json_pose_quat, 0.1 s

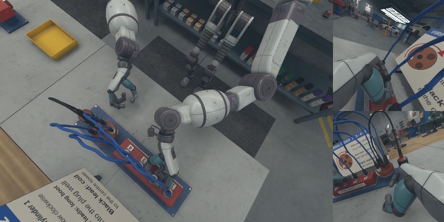R 876 -28 62, 24 77 -59, 95 -30 -1, 13, tips 24 34 133, 26 82 135, 9 54 93. L 1047 267 88, 84 -5 -54, -5 -100 3, 4, tips 26 -40 132, 27 -74 135, 9 -55 78. Base. Camera 994 231 719, -31 -16 -94, -64 77 8
{"right": {"position": [0.876, -0.028, 0.062], "rotation": [0.270, -0.720, -0.526, -0.364], "gripper": 0.013, "thumb": [0.024, 0.034, 0.133], "index": [0.026, 0.082, 0.135], "middle": [0.009, 0.054, 0.093]}, "left": {"position": [1.047, 0.267, 0.088], "rotation": [0.024, 0.878, -0.013, 0.477], "gripper": 0.004, "thumb": [0.026, -0.040, 0.132], "index": [0.027, -0.074, 0.135], "middle": [0.009, -0.055, 0.078]}, "base": [0.000, 0.000, 0.000]}

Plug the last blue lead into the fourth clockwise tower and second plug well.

{"right": {"position": [0.877, -0.028, 0.062], "thumb": [0.025, 0.034, 0.133], "middle": [0.009, 0.054, 0.092]}, "left": {"position": [1.048, 0.267, 0.079], "rotation": [0.023, 0.879, -0.014, 0.476], "gripper": 0.000, "thumb": [0.027, -0.059, 0.124], "index": [0.031, -0.055, 0.124], "middle": [0.009, -0.056, 0.078]}}
